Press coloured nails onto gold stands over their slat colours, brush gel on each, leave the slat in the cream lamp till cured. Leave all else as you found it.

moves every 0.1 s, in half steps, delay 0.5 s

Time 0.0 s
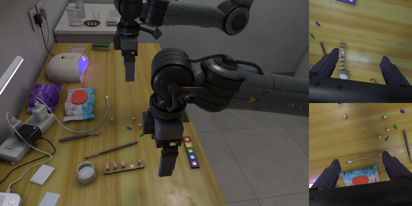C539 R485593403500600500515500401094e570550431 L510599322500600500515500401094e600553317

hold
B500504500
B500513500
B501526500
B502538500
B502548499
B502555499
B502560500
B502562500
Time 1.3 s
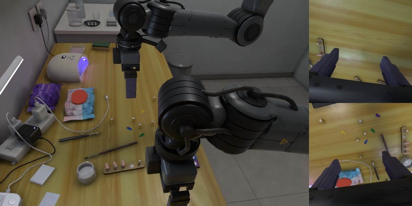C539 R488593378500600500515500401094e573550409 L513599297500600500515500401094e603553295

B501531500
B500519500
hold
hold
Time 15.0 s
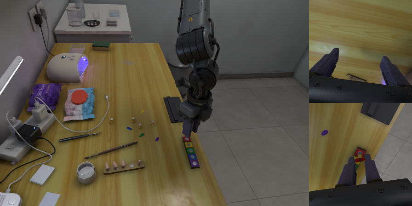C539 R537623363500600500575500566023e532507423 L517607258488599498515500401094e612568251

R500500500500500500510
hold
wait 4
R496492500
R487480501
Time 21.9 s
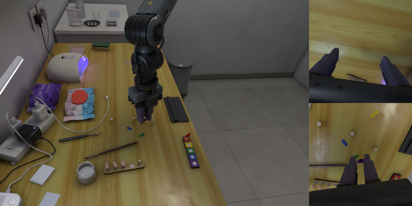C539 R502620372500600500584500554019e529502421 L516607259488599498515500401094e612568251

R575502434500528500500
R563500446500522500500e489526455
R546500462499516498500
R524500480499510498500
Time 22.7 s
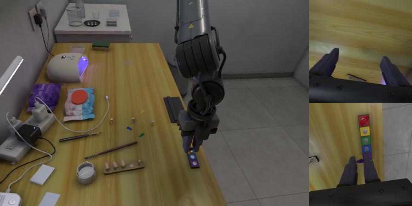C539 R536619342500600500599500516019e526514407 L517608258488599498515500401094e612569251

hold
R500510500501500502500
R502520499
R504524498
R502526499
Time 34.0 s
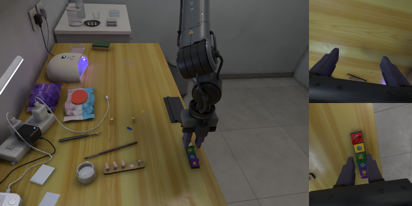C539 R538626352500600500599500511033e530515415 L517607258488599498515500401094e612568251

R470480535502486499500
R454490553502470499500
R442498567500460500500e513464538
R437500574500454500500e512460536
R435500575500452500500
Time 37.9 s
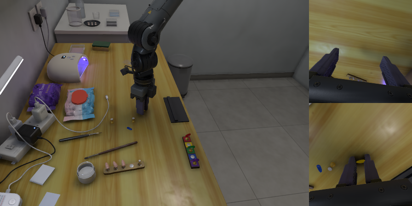C539 R498633398500600500545500589021e536507428 L517608258488599498515500401094e612568251

R476498451500512500500
R488500473
hold
R500500500
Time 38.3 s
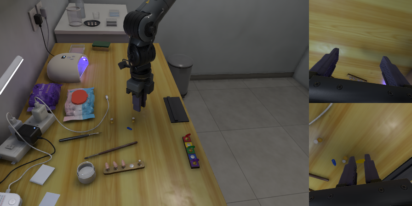C539 R494624392500600500553501585021e536503428 L517608259488599498515500401094e612568251

hold
hold
R500500500
R498506501
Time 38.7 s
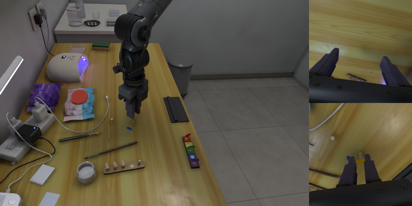C539 R490624383500600500559500581021e530504421 L517607258488599498515500401094e612568251

R496516502
R497522499
R500518500
R500512500
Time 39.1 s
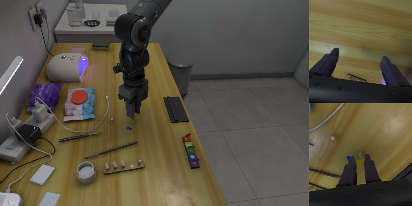C539 R490624383500600500559500581021e530504421 L517607258488599498515500401094e612568251

R499510503
R500508500
hold
hold
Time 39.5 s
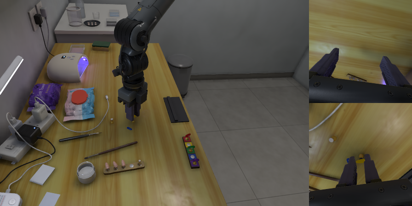C539 R490628383500600500559500581021e530506420 L517607258488599498515500401094e612568251

R500492500
R502476499500504500500
R509460496500514500500
R523454488502524499500
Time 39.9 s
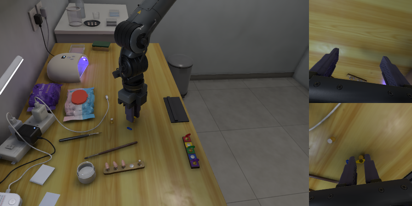C539 R490629383500600500559500581021e530507419 L517607258488599498515500401094e612568251

R551468473501532497500
R577486457499538498500
R590498451500540500500e513508514
R590500451500540500500e510512509
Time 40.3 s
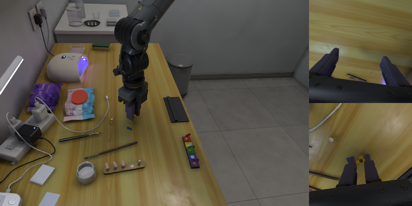C539 R490625383500600500561500579021e530506420 L517608258488599498515500401094e612568251

R586500453500540500500e508516503
R586500453500540500500
R590502451499540498500
R586502453499540498500
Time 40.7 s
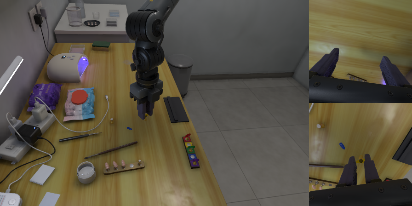C539 R503619376500600500579500561021e534504426 L517608258488599498515500401094e612568251

R570500460500534500500
R552500470500524500500
R528500485500514500500
hold
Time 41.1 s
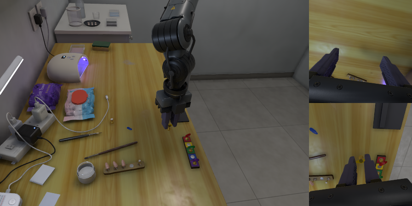C539 R520619367499600500593500537021e535508426 L517607258488599498515500401094e612568251

hold
hold
hold
R500510500
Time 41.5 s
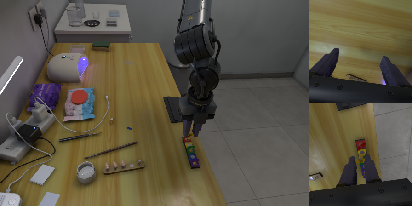C539 R537619358500600500599500512021e536514423 L517607258488599498515500401094e612568251

R498520501
R500524500
R500524500
R500518500e498504495
R500512500
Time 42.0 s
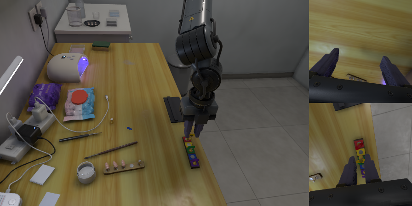C539 R537619358500600500599500511021e536514423 L517607258488599498515500401094e612568251

hold
hold
hold
R500500500500500500512
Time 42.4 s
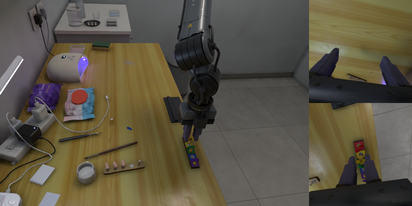C539 R537624358500600500599500511021e536517422 L517607258488599498515500401094e612568251

hold
hold
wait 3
R496492502
R489480505
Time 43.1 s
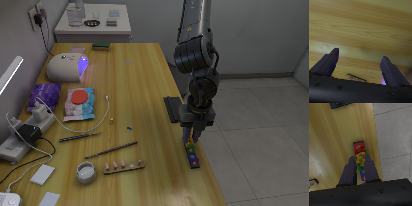C539 R537626358500600500599500511021e536517421 L517607258488599498515500401094e612568251

R470478511500506500500
R443486519500518500500
R422496526499528498500
R406500531500534500500
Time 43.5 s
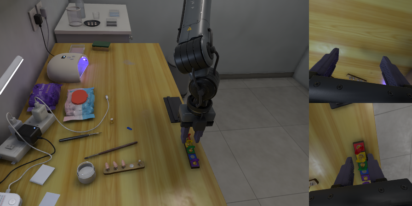C539 R537626358500600500599500511033e536517421 L517607258488599498515500401094e612568251

R400500536500538500500e492486497
R398500537500540500500e487488490
R395502536500540500500e486496484
R397506535500540500500e486502478
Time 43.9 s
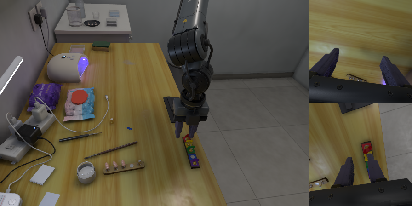C539 R530622360500600500600500504033e536514424 L517608258488599498515500401094e612568251

R413512530501536502500
R437520521501530502500
R464520512500520500500
R485510505
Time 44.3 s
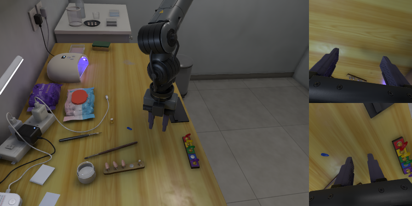C539 R508622368501600500597499476033e534511423 L517608258488599498515500401094e612568251

hold
R503500501501500502500
R502500499
hold
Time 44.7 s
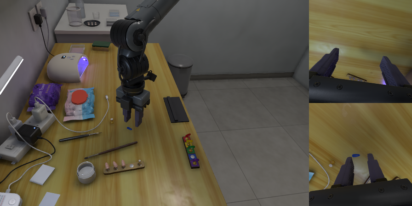C539 R489625374500600500587500450033e531513417 L516607258488599498515500401094e612568251

hold
R500518500
R500536500
R502534499
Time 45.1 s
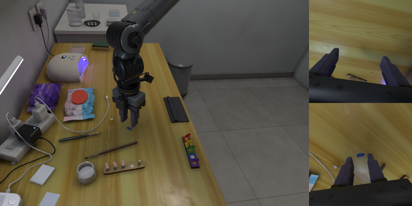C539 R487626375500600500585500447033e531514416 L517607258488599498515500401094e612568251

R500522500
R498514501
R500508500
hold
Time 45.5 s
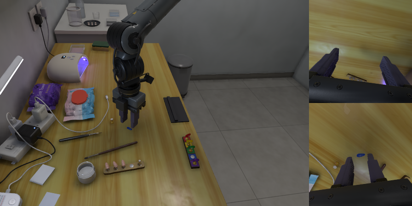C539 R487628375500600500585500447033e531515416 L517607258488599498515500401094e612568251

hold
R500504500500500500485
hold
hold
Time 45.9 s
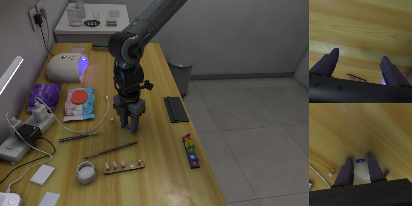C539 R487633375500600500585500447033e531518413 L517607258488599498515500401094e612568251

hold
R502504499500500500493
hold
R502496499
R502484499
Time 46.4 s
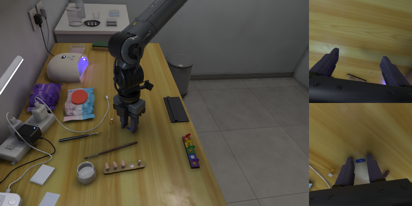C539 R487633375500600500585500447023e531518413 L517608258488599498515500401094e612568251

R493468503500496500500
R480456509500490500500
R465460515500486500500
R447478519500482500500
R442494522499482498500e475488463
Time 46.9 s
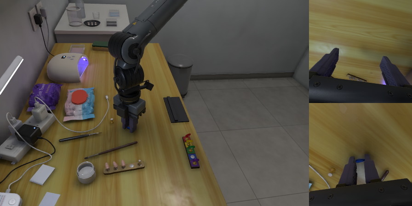C539 R487633375500600500585500447021e531518413 L517608258488599498515500401094e612568251

R442498522500484500500
R457498517501490502500
R482500508500496500500
hold
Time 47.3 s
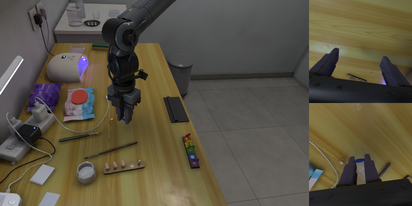C539 R483625377499600500588500453021e530513415 L517607258488599498515500401094e612568251

hold
hold
R500510500
R502520499
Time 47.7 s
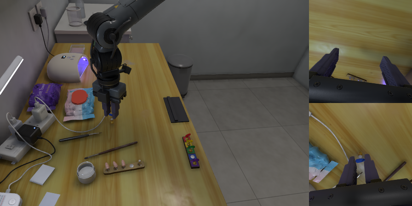C539 R471624381500600500593500463021e526512408 L516607258488599498515500401094e612568251

R504522498
R502516499
R498512501
R498508501
R500504500
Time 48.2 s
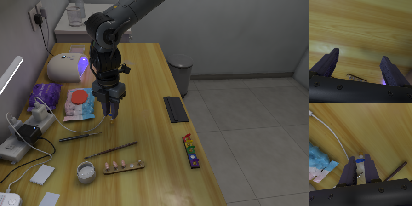C539 R471625381500600500593500464021e525512407 L517607258488599498515500401094e612568251

hold
hold
R502490499
R504476498
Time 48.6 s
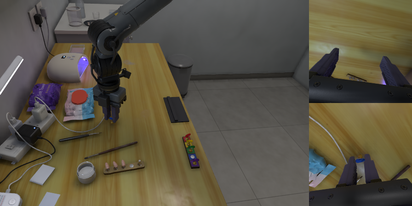C539 R471629381500600500593500464021e525515404 L517607258488599498515500401094e612568251

R509460496501494502500
R523454488502490499500
R551470473502486499500
R578486459500484500500
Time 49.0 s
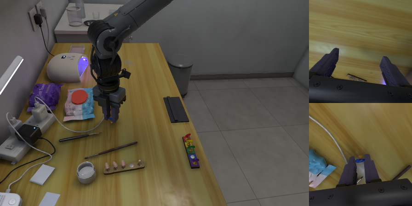C539 R471629381500600500593500464021e525515404 L517608258488599498515500401094e612568251

R589498454499484498500
R589500454499484498500e512498521
R586500453500482500500e509498516
R586500453500482500500e506502508
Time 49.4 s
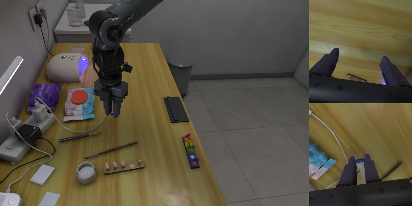C539 R474621380500600500595500467021e526510410 L517607259488599498515500401094e612568251

R587502455499484498500
R589500454499484498500
R589500454499482498500
R587502455500482500500
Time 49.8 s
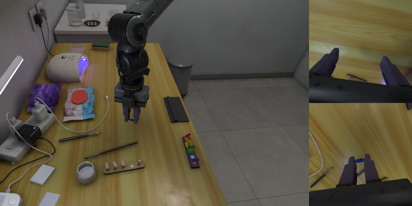C539 R492620370500600500598500479021e530509418 L517608258488599498515500401094e612568251

R586500453500484500500
R584500454499484498500
R571500462499486498500e491516471
R554500474500490500500e490510474
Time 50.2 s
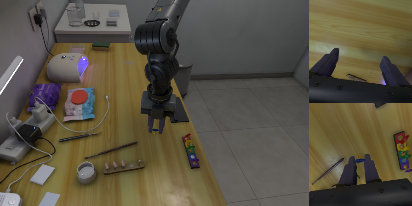C539 R512619360500600500600500493021e531510419 L517608258488599498515500401094e612568251

R527500486500494500500e495508485
hold
R500500500
hold
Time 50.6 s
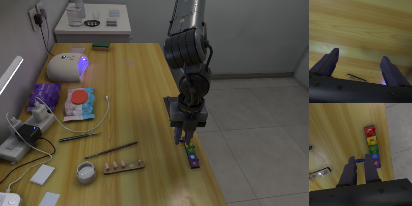C539 R531619349500600500600500506021e531515415 L517607258488599498515500401094e612568251

hold
R502510499
R502520499
R502524499
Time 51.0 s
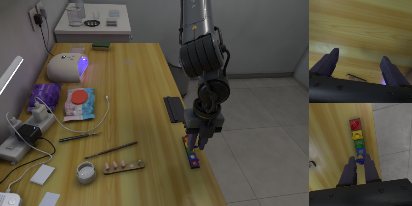C539 R538620346500600500599500511021e529517412 L517608258488599498515500401094e612569251

R500524500
R500520500
R500512500
hold
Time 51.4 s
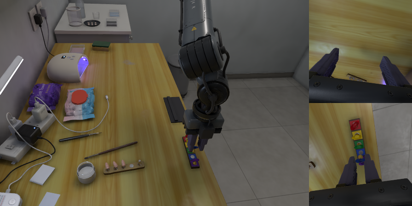C539 R539621346500600500599500511021e530517411 L517607258488599498515500401094e612569251

hold
hold
R500500500500500500512
hold
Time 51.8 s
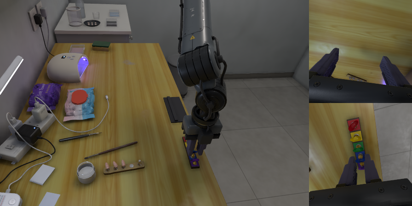C539 R539625346500600500599500511021e530520410 L517607258488599498515500401094e612569251

hold
hold
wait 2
R498492501
R492476501
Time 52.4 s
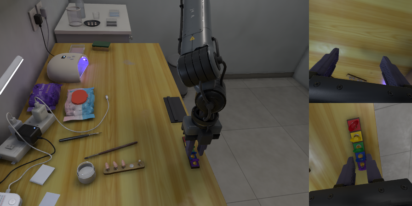C539 R539626346500600500599500511032e531520410 L517607258488599498515500401094e612569251

R478472505500490500500
R460482509500474500500
R446492511500458500500
R441498511500448500500e484470494
R441500511500442500500
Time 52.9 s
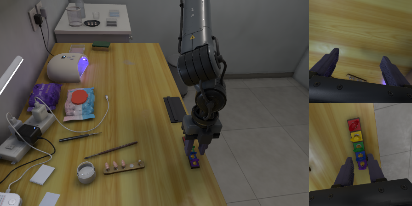C539 R538625346500600500599500511033e531520411 L517608258488599498515500401094e612569251

R441500509500442500500
R442500508500442500500
R444500507501440502500
R442500508501440502500
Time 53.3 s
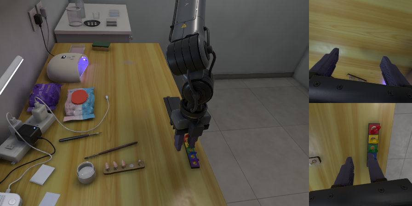C539 R529621348500600500594500534033e529515412 L517608258488599498515500401094e612569251

R444500507500442500500
R444498507504442509500e486476482
R446496507509442531500e487474486
R448494506510440546500e497482503
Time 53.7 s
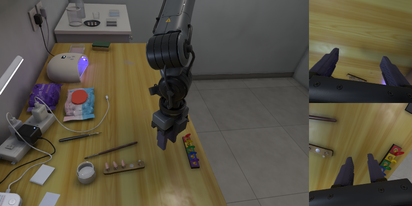C539 R516621350500600500569500572033e526510410 L517608258488599498515500401094e612569251

R450494505506440552500e515500535
R453498508501446552500e527508556
R460502509495450548500e538516566
R463504506492454545500e549528570
